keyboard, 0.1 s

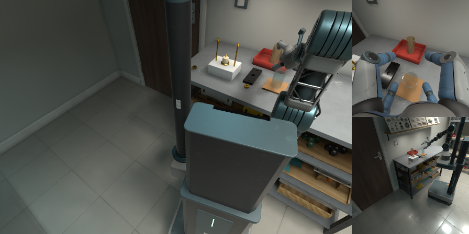R 507 518 857, 23 53 82, 58 60 -55, 103, tips 0 -61 157, 61 0 157, 0 61 158, -61 0 158. Base. Camera 1564, -4 73 69, 100 5 0

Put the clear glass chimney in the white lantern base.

> d2 f16 w7
